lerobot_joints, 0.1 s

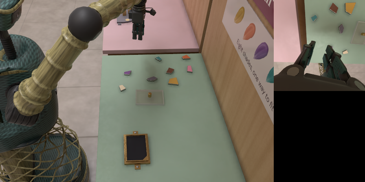R joints 146 9 53 91 -33 -75 81, 669 97 205, 0 0 -100, -44 -90 1, 36. Torso joints 448. Base. Camera 332 -1133 1052, 19 68 -71, 97 -25 1
{"j1.pos": 145.5, "j2.pos": 9.2, "j3.pos": 52.7, "j4.pos": 91.4, "j5.pos": -33.3, "j6.pos": -75.3, "j7.pos": 80.9, "grip.pos": 32, "t1.pos": 448.5, "forward.pos": 0.0, "left.pos": 0.0, "turn_left.pos": 0.0}

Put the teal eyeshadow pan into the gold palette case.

{"j1.pos": 142.0, "j2.pos": 5.9, "j3.pos": 48.1, "j4.pos": 88.8, "j5.pos": -33.3, "j6.pos": -70.6, "j7.pos": 88.8, "grip.pos": 32, "t1.pos": 449.0, "forward.pos": 0.0, "left.pos": 0.0, "turn_left.pos": 0.0}
